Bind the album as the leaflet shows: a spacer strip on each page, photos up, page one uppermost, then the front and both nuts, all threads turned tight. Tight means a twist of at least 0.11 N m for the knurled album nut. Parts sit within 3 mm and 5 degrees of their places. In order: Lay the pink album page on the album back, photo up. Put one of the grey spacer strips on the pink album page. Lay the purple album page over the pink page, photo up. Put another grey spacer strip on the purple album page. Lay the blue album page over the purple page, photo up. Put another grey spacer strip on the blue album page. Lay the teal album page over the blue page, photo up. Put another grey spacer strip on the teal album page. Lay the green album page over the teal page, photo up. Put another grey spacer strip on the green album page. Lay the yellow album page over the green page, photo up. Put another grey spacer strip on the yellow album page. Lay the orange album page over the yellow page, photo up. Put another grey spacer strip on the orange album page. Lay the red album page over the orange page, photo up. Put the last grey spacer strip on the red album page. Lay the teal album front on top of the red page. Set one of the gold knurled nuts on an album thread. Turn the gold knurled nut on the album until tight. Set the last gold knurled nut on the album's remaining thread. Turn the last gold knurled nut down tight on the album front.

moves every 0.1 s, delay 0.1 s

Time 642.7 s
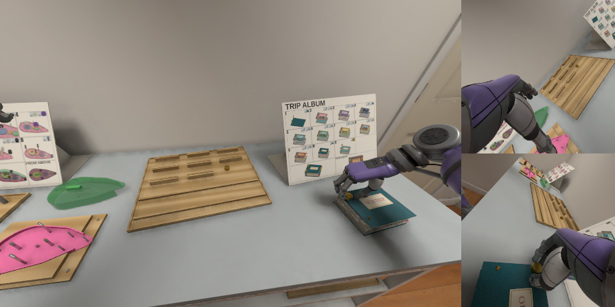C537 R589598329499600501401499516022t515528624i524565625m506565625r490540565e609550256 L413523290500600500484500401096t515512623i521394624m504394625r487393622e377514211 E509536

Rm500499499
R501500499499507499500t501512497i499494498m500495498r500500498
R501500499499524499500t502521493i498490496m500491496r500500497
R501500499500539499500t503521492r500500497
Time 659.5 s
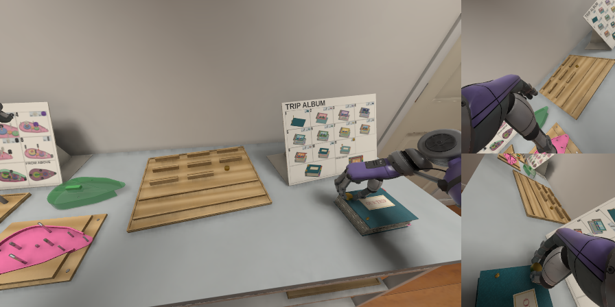C536 R589598329502600500415501553014t515533624i524561625m506562625r490540559e612558247 L413523290500600500484500401096t515512623i521394624m504394625r487393622e377514211 E509536

R499500499501551501500t501513496m500493497
R498500500501549501500t501512496i498494498r500501499e502507485
R499500500501550500500t501511497m499494498e494518497
R499500500501552500500i499495499r500501499
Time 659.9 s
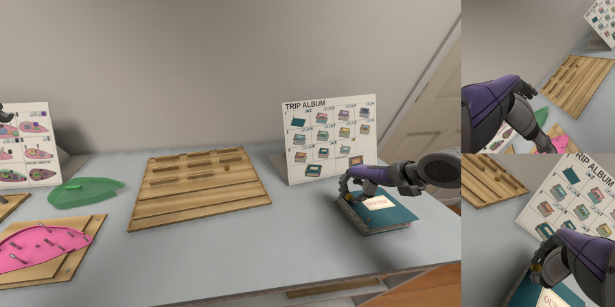C536 R589598329501600499476501597014t514532624i524560625m506562625r490542557e616559235 L413523290500600500484500401096t515512623i521394624m504394625r487393622e377514211 E509536

R500499501501548500500m500494498r500501499
R500499501501540499500t502509497i500496498m500495498
R500499500501524499500t501504499i500498499m500498499
R500500500500508499500t500499500i499500500m500501500r500499501
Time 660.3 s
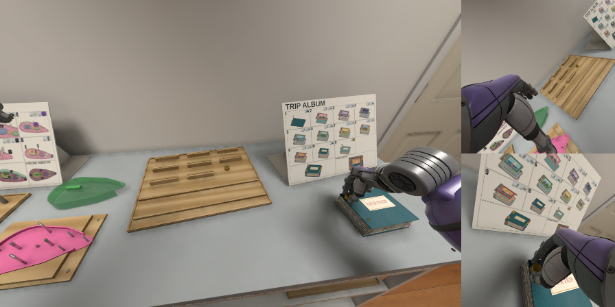C536 R589598329500600500544500590015t514532624i524561625m506562625r490543556e611566240 L413523290500600500484500401096t515512623i521394624m504394625r487393622e377514211 E509536

R500500500500488499500i499501500m500501500
R500500500500471500500t500498500i499502500m500502500
R501500499499458500500t500498500i500503500m500502500
R501500500499451500500t500497500i500503500m500503500
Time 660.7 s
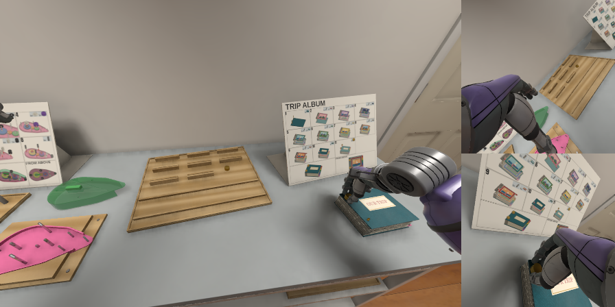C537 R589598329501600500531500595018t514530624i523563625m506564625r490542556e613565238 L413523290500600500484500401096t515512623i521394624m504394625r487393622e377514211 E509536

R501500500500449501500t500498500m500501500e508485494
R501499501500450501500i500502500m500501500r500500502
R502499501500449501500r500499505
R500500501500448501500r500499505
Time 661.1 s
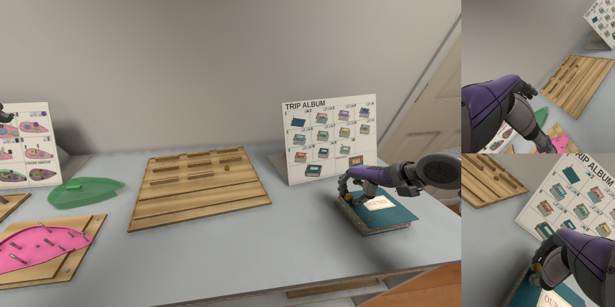C536 R589598329502600499460501592023t514528624i523566625m506566625r490542557e616560236 L413523290500600500484500401096t515512623i521394624m504394625r487393622e377514211 E509536

R500500501500447501500t501499500r500499506
R500500501500445500500r500499505
R500500501500448500500t501504500i500495500m500495500e476487548
R499499501500455500500
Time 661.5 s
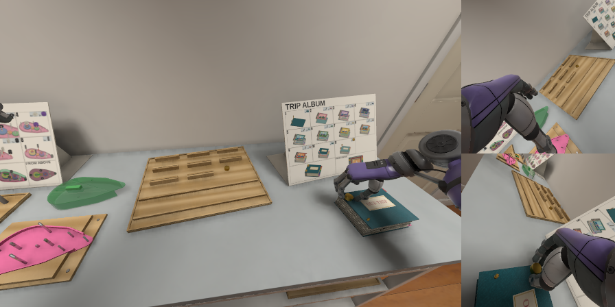C536 R589598329501600500407500536025t515527624i523567625m506566625r490540564e608560252 L413523290500600500484500401096t515512623i521394624m504394625r487393622e377514211 E509536

R500499500499469499500i500495500m500495500
Rt500504499i500498499m500498499
R501500500499505499500t501516495i499493497m500494497r500501498
R501500500500523499500t502526490i498488495m500489494r500500497
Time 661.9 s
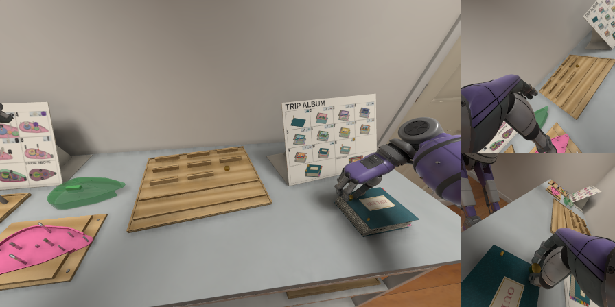C537 R589598329500600500400500490017t516529624i523562625m506561625r490540566e601555264 L413523290500600500484500401096t515512623i521394624m504394625r487393622e377514211 E509536

R500500499500538499500t502524491r500500497
R500499499500548499500i498488496r500500497e528507453
R501499499501553500500r500500497
R500499499501553501500t503521492i498489497m499490496r500500497
